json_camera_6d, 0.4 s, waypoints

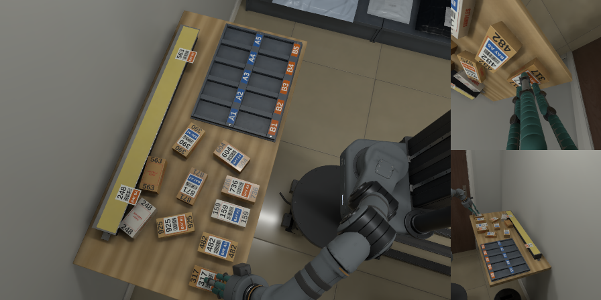R -30 374 967, -49 16 86, 82 41 39, 30. Camera 1028, 0 -34 -94
{"arm": {"position": [-0.030, 0.374, 0.967], "rotation": [0.292, -0.898, 0.328, 0.824, 0.411, 0.391], "gripper": 0.030}}

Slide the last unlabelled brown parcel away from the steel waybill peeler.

{"arm": {"position": [-0.057, 0.364, 0.962], "rotation": [0.293, -0.899, 0.327, 0.825, 0.410, 0.388], "gripper": 0.030}}
